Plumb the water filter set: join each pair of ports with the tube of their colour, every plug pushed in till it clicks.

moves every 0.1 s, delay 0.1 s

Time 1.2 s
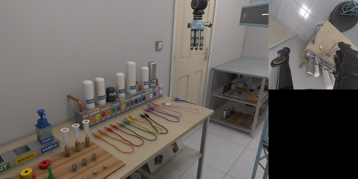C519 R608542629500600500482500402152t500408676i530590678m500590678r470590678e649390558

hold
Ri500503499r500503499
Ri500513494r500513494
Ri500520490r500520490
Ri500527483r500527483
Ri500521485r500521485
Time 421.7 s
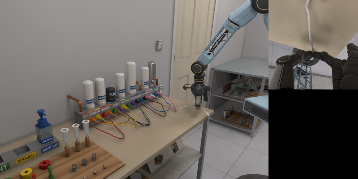C519 R606634566511599506534490593000t500488658i530611667m500507660r470612667e652474515

R492502513504462500500i500492505r500492505
R490505512503463501500i500492505r500492505
R485513505503469502500i500492504r500492504
R479521500503475503500
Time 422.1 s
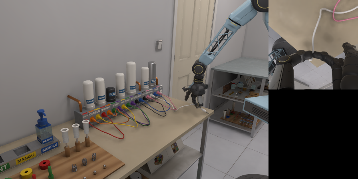C519 R602635571504599516482485597000t500488658i530601673m500507660r470602673e653473519

R474525493503481503500t500524482i500496502r500496502
R474524490502487502500i500497501r500496501
R477519490501491501500r500497501
R481514492500494501500
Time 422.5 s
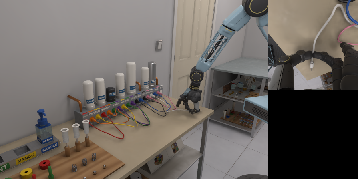C519 R591645568497598519458481589000t500488658i530595676m500507660r470595676e645479520

R490508495
hold
hold
R500499500
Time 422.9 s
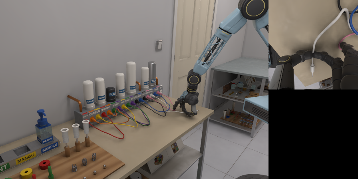C519 R588648566496598519455481587000t500488658i530595676m500507660r470595676e641482520

hold
R500500500
hold
Rt500522483i500501500m500466471r500501500
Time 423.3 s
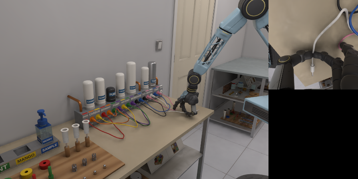C519 R587648566496598519455481587000t500488658i530595676m500507660r470595676e642482520

Rt500511490i500511494m500481484r500512494
Rt500495497i500520489m500504496r500520489
Rt500487500i500521487m500516500
Rt500486501i500516489m500518501r500516489
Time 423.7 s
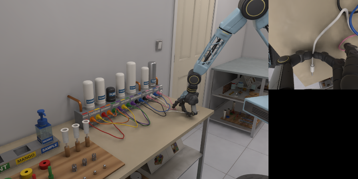C519 R587648566496598519455481587001t500485656i530610668m500509658r470610668e642482520

Ri500512491m500514502r500512490
Rt500496500m500505500
Rt500499500r500504496
R501493501m500499500
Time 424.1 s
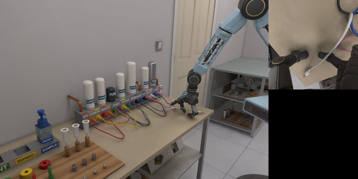C519 R587648566496598519455481587027t500474657i530624658m500525660r470620661e642482520

R503475503500500499500
R510464507499500496500
R523470515497500490500
R531486521497500486500t500501500r500505496
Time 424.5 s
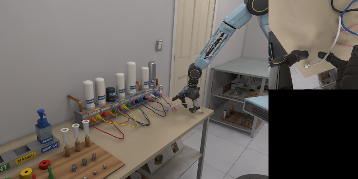C519 R591637568499598518454484587027t500474658i530624657m500524660r470621660e648477520

R529500520497500487500
R521505513498500491500
R510504507499500495500r500501499
hold
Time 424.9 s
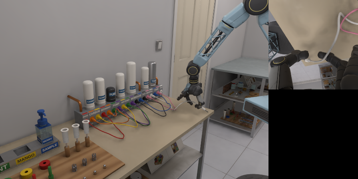C519 R601637575515598514452494588026t500474657i530624657m500524660r470625657e648477525

hold
R501499500m500499500
R501498500t500504500m500496500
R500496500m500495500
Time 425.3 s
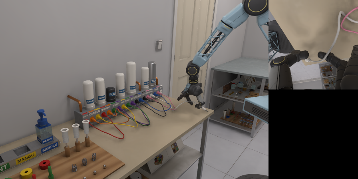C519 R602637575516598514452495588025t500475658i530624657m500523660r470625657e648477526

R500495500500501500500t500504500m500495500
R500493497499506502500t500503500m500495500
R499489494498512504500t500503500m500495500
R497484488498521505500t500503500m500495500
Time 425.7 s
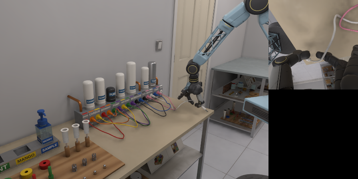C519 R601634574515598512458495590015t500479658i530624657m500517660r470625657e649476526

R494481482498530505500t500504500m500495500
R490484476497535504500t500504500m500495500
R488487474497537503500t500504500m500495500
R488490473498538503500t500504500m500495500
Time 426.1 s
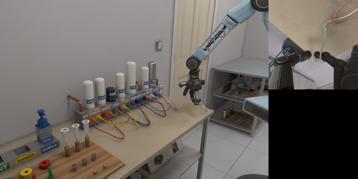C519 R598627566511599503501497600005t500483658i530624657m500512660r470625657e654472523

R487491472499538503500t500504500m500494500e502499480
R484492474499538503500t500505500m500494500
R480494475499537502500t500505499m500495499
R474497478500535500500t500505499m500496499
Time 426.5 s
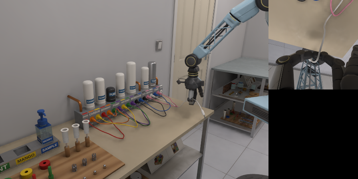C519 R592624555507600496555499584000t500487659i530624657m500507661r470625657e655472515

R469500479500534498500t500506499
R466502480499533498500
R467502480499532498500t500506499
R467501480499532499500t500504498m500496497
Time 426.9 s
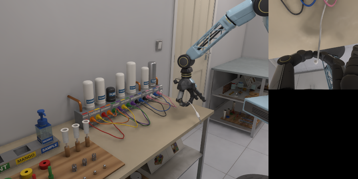C519 R578624546507599492588498547000t500489660i530624657m500508663r470625657e648477507

R466503481499532499500t500503497i500499501m500492496r500498501
R464508485498531499500t500506495i500495504m500488493r500495504e477523484
R463513489498530499500t500508494i500493506m500484490r500493506
R462520493498528499500t500509494i500492506r500492506
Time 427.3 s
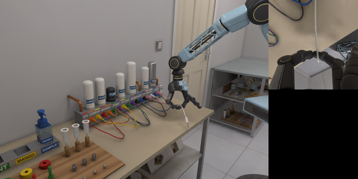C519 R563626538505599488600495502000t500489659i530621660m500507662r470621659e639486499

R466526498499525500500i500492506r500492506
R478535505499518501500i500492506r500492506
R491540511499511501500i500492505r500492505
R500537515500506501500t500508495i500492505r500492505
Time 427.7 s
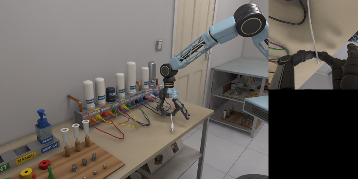C519 R551638538502599485595494470000t500490659i530612667m500507662r470612667e628498497

R503528513500503501500i500494504r500494504
R503514507t500503497i500502499m500493494r500502499
R502505503t500493498i500512492m500506497r500512492
Rt500486501i500514490m500515499r500516489
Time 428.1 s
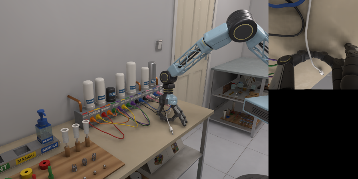C519 R552648542501599485594494466000t500489658i530609669m500507661r470607670e622505501

Rt500486502i500513490m500515500r500515489
Rt500490500i500508493
Rm500505500
Rt500498499r500502498
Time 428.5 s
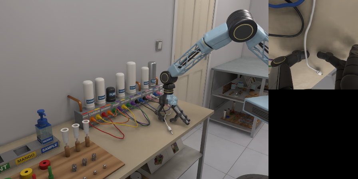C519 R552648542500599485594494466023t500476658i530623659m500522660r470623659e622505501

Ri500503497
Ri500504496
hold
Rr500503497
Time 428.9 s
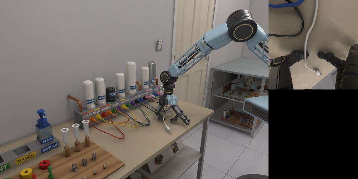C519 R552648542500599485594495466026t500474658i530622659m500523660r470623659e622504501

hold
hold
R496500502
R492501503
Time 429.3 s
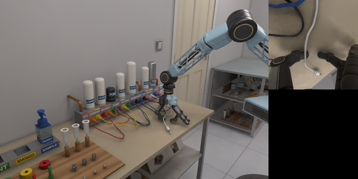C519 R552648542500599485594495466026t500474658i530622660m500523660r470622659e622504501

R489502504
R489501504
R493500503
hold
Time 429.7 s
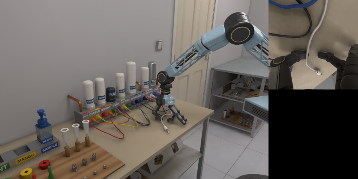C519 R547649544501599485594494467026t500474658i530622660m500523660r470622659e620507502

R500500500
hold
hold
hold
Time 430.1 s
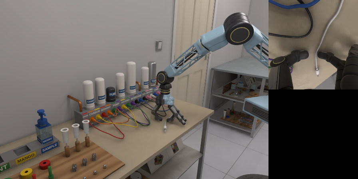C519 R547649544500599485594495466026t500474658i530622660m500523660r470622659e619508502

R505499498
R509499496
R511499496
R510497495
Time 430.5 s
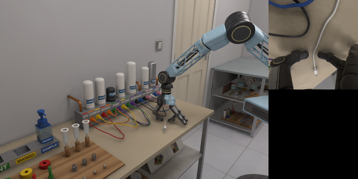C519 R549649543500599485594495466026t500474658i530622660m500523660r470622659e620506502

R503485487499497500500e508490491
R497475477498493500500
R490479464497490501500
R487489457496488501500
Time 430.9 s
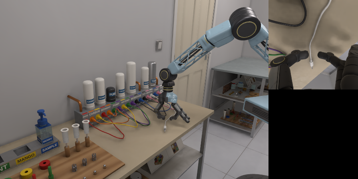C519 R550642536501599483596495473026t500474658i530622660m500523660r470622659e624502499

R488495461497489500500
R491498472497492500500
R495499485
hold
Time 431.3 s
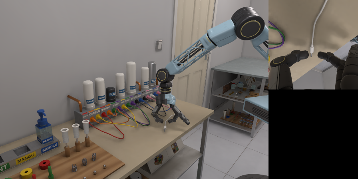C519 R545640521503598479599494487026t500474658i530622660m500523660r470622659e625502495

hold
R501500500
hold
hold
R500508501500498501500
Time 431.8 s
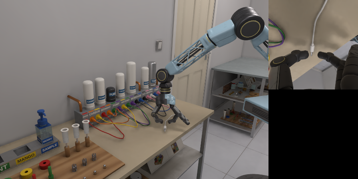C519 R545640521503598479599494486026t500474658i530622660m500523660r470622659e625502495

R499517502
R499521501500498500500
R499518500t500502500i500503497m500498500r500502498
R500513501t500505500m500495500
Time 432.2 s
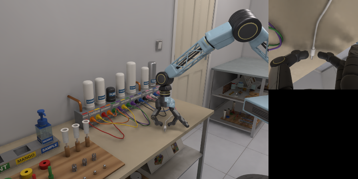C519 R545646521503598479599495489026t500474658i530622660m500523660r470622659e622505496

R500508501i500503497
R501504500t500504500m500495500r500503497
Rm500495500
Rt500502501m500495500
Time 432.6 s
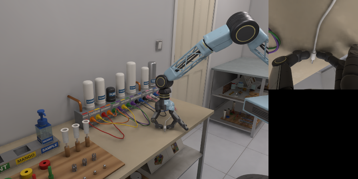C519 R544649521502598479599495489016t500479657i530621660m500518660r470621660e621507497

Rt500502501m500495500
Rt500502499i500503497m500494497r500503497
Rt500511494i500500499m500481488r500500499
R501503500t500518488i500497503m500470477r500497502
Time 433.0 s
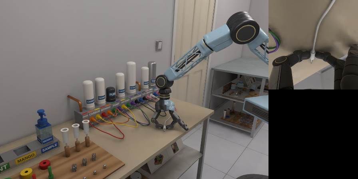C519 R544649521502598479599495489011t500480657i530621661m500515660r470621661e621506497

Rt500521487i500494505m500468474r500495504
Rt500522487i500492506m500467475r500495504
Ri500490507m500467476r500497502
Ri500491507r500497502
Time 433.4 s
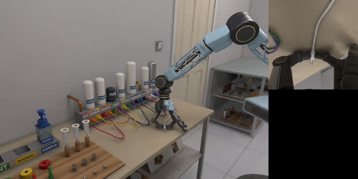C519 R545649521503598479599494489007t500482656i530619662m500512658r470612668e621507497

Ri500492506
R501500500500499501500r500496502
R505488502500495501500i500491507e507491499
R509475506500489502500r500496502e514482501
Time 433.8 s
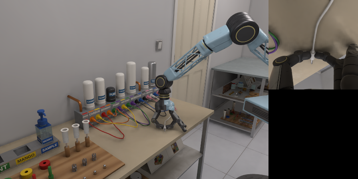C519 R545649521504598479599493490007t500482656i530616665m500512659r470608670e621507496

R519469511500478503500r500494503
R529472516501467502500
R533478518501462502500r500494503
R534483519501460502500i500499500r500495502
